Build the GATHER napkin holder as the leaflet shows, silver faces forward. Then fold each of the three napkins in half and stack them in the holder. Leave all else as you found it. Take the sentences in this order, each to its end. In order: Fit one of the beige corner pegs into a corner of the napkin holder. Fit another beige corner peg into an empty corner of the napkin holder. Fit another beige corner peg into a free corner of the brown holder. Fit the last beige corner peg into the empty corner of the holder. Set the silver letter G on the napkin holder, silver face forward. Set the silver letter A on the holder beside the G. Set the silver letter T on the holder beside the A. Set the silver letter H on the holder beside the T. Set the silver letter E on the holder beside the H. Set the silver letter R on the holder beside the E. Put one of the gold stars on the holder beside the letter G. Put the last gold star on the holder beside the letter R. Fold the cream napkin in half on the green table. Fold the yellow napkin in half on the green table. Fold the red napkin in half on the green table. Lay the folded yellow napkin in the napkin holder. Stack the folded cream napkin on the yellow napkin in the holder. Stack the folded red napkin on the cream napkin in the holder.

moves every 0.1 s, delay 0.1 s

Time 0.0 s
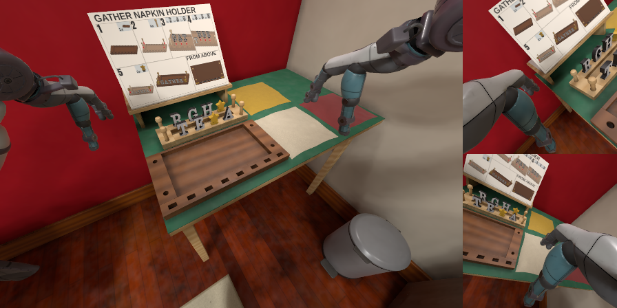C549 R560559339501600501477499597119t521486652i530630654m506630655e667502255 L400581346500600499523499403119t522514652i530370654m506370654e353586238

hold
B496498505
B486493516
B472485532
B459478546
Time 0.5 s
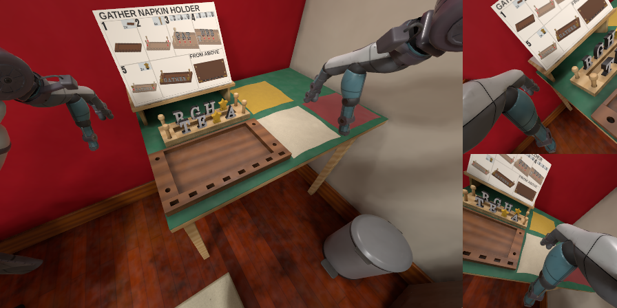C549 R560559339501600500477500597119t521486652i530630654m506630655e667501253 L401582345500600499523499403119t522514652i530370654m506370654e353585240

B450473556
B447472560
B449472558
B456475551
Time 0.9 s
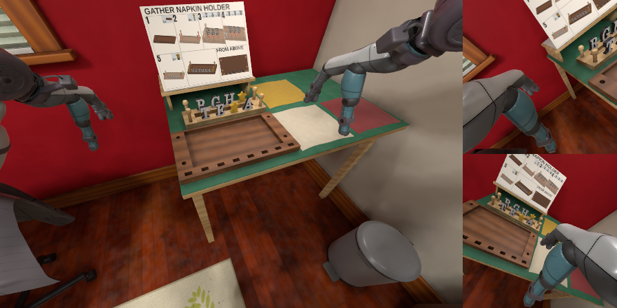C548 R560559339501600501477499597119t521486652i530630654m506630655e666502254 L400581346500600500523500403119t522514652i530370654m506370654e352586244

B465481540
B478489526
hold
hold
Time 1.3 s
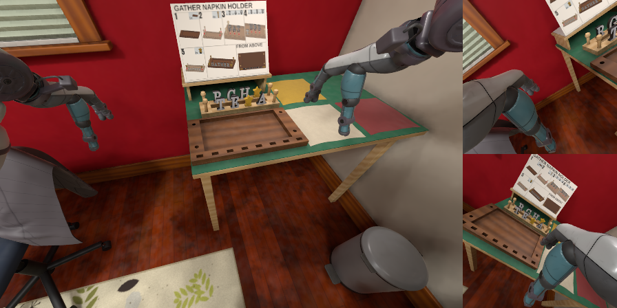C548 R560559339501600501477499597119t521486652i530630654m506630655e666502255 L400580346500600500523500403119t522514652i530370654m506370654e352586239

hold
hold
hold
hold
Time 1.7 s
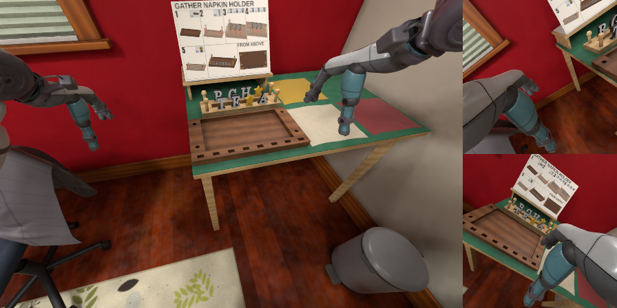C549 R560559339501600501477500597119t521486652i530630654m506630655e667502254 L400581346500600499523499403119t522514652i530370654m506370654e353586237

hold
hold
hold
hold
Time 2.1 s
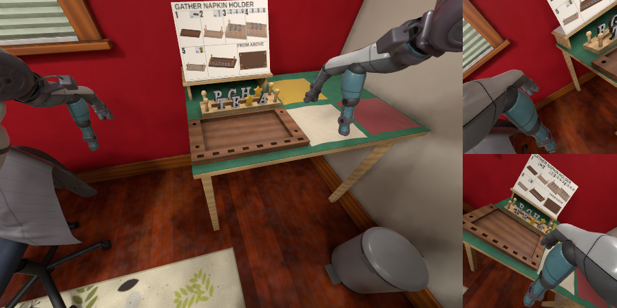C549 R560559339501600501477499597119t521486652i530630654m506630655e667502254 L400581346500600499523499403119t522514652i530370654m506370654e353586238

hold
hold
R501500502
R503499504500501501500
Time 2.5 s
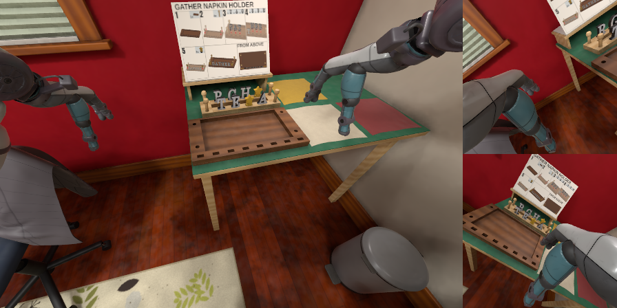C548 R560559339501600501477499597119t521486652i530630654m506630655e667502255 L400581346500600499523499403119t522514652i530370654m506370654e353586238

R506499507501502501500
R508498509501502501500
R510498511501502502500e504511497
R512498514501503502500
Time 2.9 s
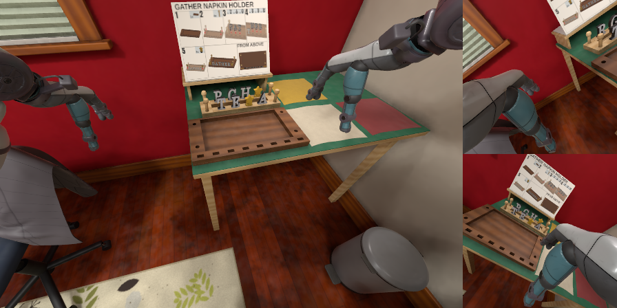C549 R563558342499600502479498598119t521486652i530630654m506630655e667505254 L400581346500600499523499403119t522514652i530370654m506370654e353586238

R515498516501503502500
R516499518501503502500
R517499520502504503500
R518501521501504503500e504522500
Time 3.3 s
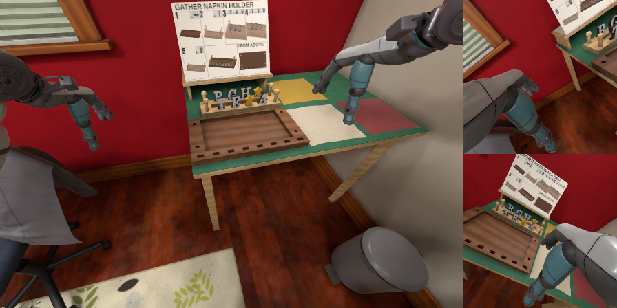C549 R569558349495600503484496599119t521486652i530630654m506630655e669512254 L400581346500600499523499403119t522514652i530370654m506370654e353586238

R519501522501504503500e503523501
R519502523501504503500e502525503
R518504524501504503500e502530505
R517506526501503503500e500529508
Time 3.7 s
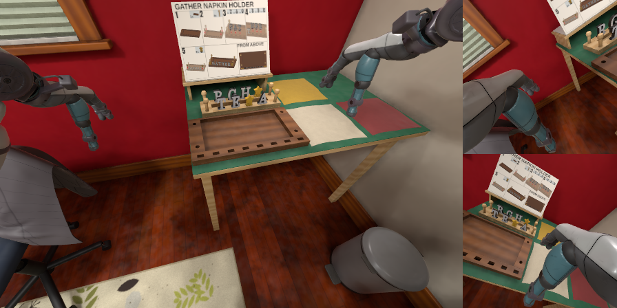C548 R576558358490599505490494599119t521486652i530630654m506630655e671522254 L400581346500600499523499403119t522514652i530370654m506370654e353586238

R516509527501503503500e498530510
R514510528500503503500e497531513
R511511528500502503500e495531515
R508511530500501502500e493530518
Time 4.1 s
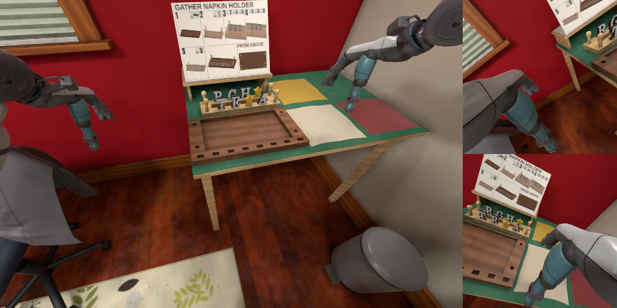C549 R582562370486599505494494600119t521486652i530630654m506630655e670535258 L400582346500600499523499403119t522514652i530370654m506370654e353586238

R505515530499501502500e490530522
R501513530e488525524
R497514530500500501500e486524526
R494513530500499500500e486521525
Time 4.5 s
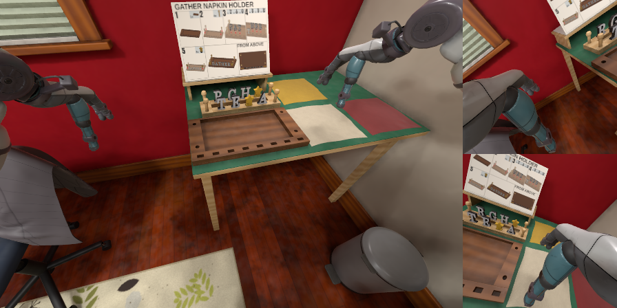C549 R584566380483598504495495600119t521486652i530630654m506630655e666547267 L400581346500600499523499403119t522514652i530370654m506370654e353586238

R491513530499499500500e484519527
R487512529499498499500e482516529
R484511529500497499500e481513529
R482508529500497498500e480508530
